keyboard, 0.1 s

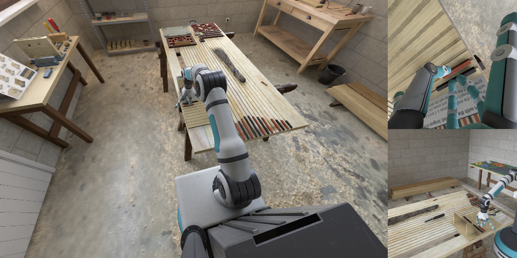R -37 734 747, 0 100 -1, -27 1 96, 20, tips 0 -18 146, 113 -37 129, 10 14 146, -11 15 146, -113 -37 129. Base. Head -15 56. Camera 1538, 0 83 56, 100 0 0

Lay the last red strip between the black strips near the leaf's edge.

> a2 w1
